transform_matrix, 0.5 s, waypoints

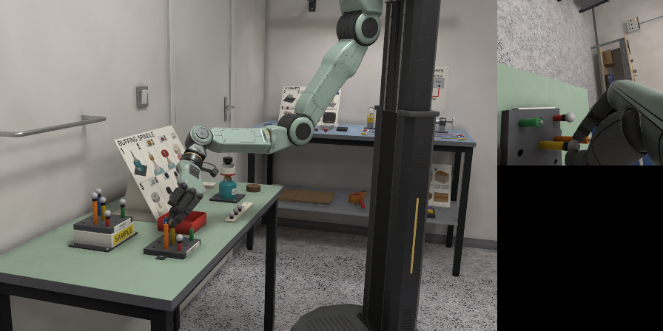R 731 283 90, 56 12 -82, -19 98 2, 5, tips 20 38 149, 21 71 151, 8 54 78, -13 50 69. Base. Camera 831 1620 523, -22 -95 -21, -97 22 2
matrix: -0.810 -0.188 0.555 0.731 -0.144 0.982 0.122 0.283 -0.568 0.019 -0.823 0.090; gripper: 0.005; thumb: 0.020 0.038 0.149; index: 0.021 0.071 0.151; middle: 0.008 0.054 0.078; ring: -0.013 0.050 0.069
base: 0.000 0.000 0.000

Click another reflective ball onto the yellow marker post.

matrix: -0.815 -0.188 0.548 0.731 -0.116 0.980 0.163 0.282 -0.568 0.070 -0.820 0.079; gripper: 0.000; thumb: 0.022 0.060 0.142; index: 0.025 0.049 0.143; middle: 0.008 0.054 0.077; ring: -0.014 0.051 0.068
